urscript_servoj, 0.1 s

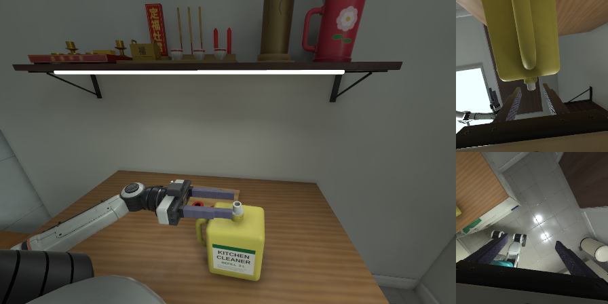R joints -23 135 49 100 -47 97 -140, 386 -270 1152, 0 0 -100, 0 -100 0, 128. L joints 133 134 -133 120 146 -54 98, 374 320 1021, 66 -75 -1, 75 66 0, 58. Torso joints 328. Base. Head 47 25. Camera 133 67 1331, 62 66 -42, 73 -69 0
servoj([-0.3967, 2.3547, 0.8542, 1.7374, -0.8132, 1.6981, -2.4361]) # right
rq_move(0) # right
servoj([2.3152, 2.3464, -2.3292, 2.0971, 2.5425, -0.9407, 1.7101]) # left
rq_move(139) # left
set_torso([0.328])
set_base([0.000, 0.000, 0.0000])
set_head([0.8158, 0.4295])

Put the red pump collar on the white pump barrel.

servoj([2.2508, 2.2962, -2.2064, 2.0413, 2.5415, -1.0275, 1.7468]) # left
rq_move(115) # left
set_base([0.000, 0.000, 0.0002])
